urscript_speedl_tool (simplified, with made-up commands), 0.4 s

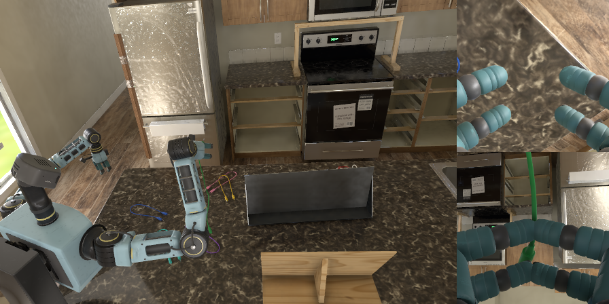R -165 659 1046, 13 58 81, -99 -1 17, 0, tips 19 -4 108, 19 6 108, -19 4 104, -19 -5 105. L -744 970 1403, -2 100 0, -62 -2 79, 36, tips 19 26 111, 19 -26 110, -19 -26 110, -19 26 110. Base. Camera 1146, -5 54 84, 100 8 0

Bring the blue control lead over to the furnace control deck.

right: speedl(in_tool([0.000, -0.001, 0.000, 0.00, 0.00, 0.00]), a=5)
right: rq_move(254)
right: set_thumb([0.000, 0.000, 0.000])
right: set_index([0.000, 0.000, 0.000])
right: set_middle([0.000, 0.000, 0.000])
right: set_ring([0.000, 0.000, 0.000])
left: speedl(in_tool([-0.090, -0.225, 0.079, -0.02, 0.02, 0.87]), a=5)
left: rq_move(173)
left: set_thumb([0.000, 0.000, 0.000])
left: set_index([0.000, 0.000, 0.000])
left: set_middle([0.000, 0.000, 0.000])
left: set_ring([0.000, 0.000, 0.000])
set_base([0.000, 0.000, 0.000])
